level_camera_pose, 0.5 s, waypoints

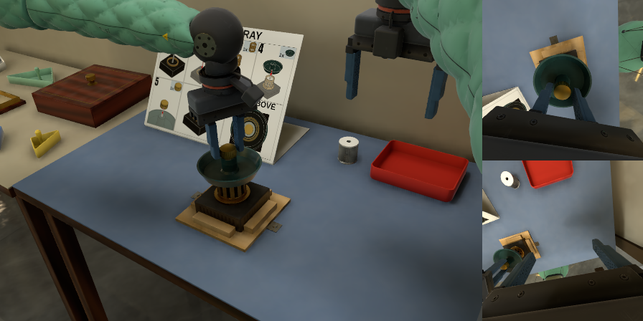R 200 287 576, 0 100 0, 78 0 -63, 110. L -54 417 675, 0 100 0, -90 0 -44, 38. Base. Camera 570, -4 55 83, 100 7 0
R550572394500600500578500437110 L487604419500600500410500456038 B500500500

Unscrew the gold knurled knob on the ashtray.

L487604419500600500420500560038
